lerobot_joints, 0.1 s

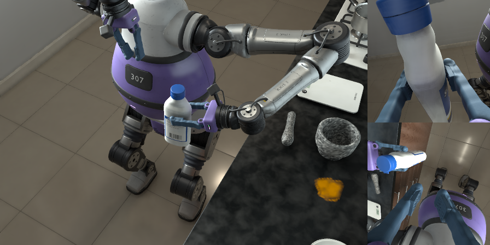R joints 138 -1 -94 76 -38 82 -101, 343 131 363, -2 27 -96, 0 -96 -27, 21. L joints 29 109 -41 127 2 53 -102, 339 269 200, 17 -95 -26, -98 -18 0, 44. Torso joints 207. Camera 1013 657 1019, -59 -33 -74, -49 87 1
{"right_j1.pos": 138.2, "right_j2.pos": -1.2, "right_j3.pos": -93.5, "right_j4.pos": 75.9, "right_j5.pos": -38.1, "right_j6.pos": 81.9, "right_j7.pos": -101.4, "right_grip.pos": 21, "left_j1.pos": 28.7, "left_j2.pos": 108.8, "left_j3.pos": -41.3, "left_j4.pos": 126.7, "left_j5.pos": 1.9, "left_j6.pos": 52.7, "left_j7.pos": -101.9, "left_grip.pos": 44, "t1.pos": 207.3}

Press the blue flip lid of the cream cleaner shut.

{"right_j1.pos": 139.7, "right_j2.pos": 1.3, "right_j3.pos": -96.4, "right_j4.pos": 75.5, "right_j5.pos": -37.9, "right_j6.pos": 90.1, "right_j7.pos": -104.9, "right_grip.pos": 49, "left_j1.pos": 29.8, "left_j2.pos": 112.5, "left_j3.pos": -46.3, "left_j4.pos": 120.3, "left_j5.pos": 5.4, "left_j6.pos": 59.8, "left_j7.pos": -107.0, "left_grip.pos": 34, "t1.pos": 207.1}
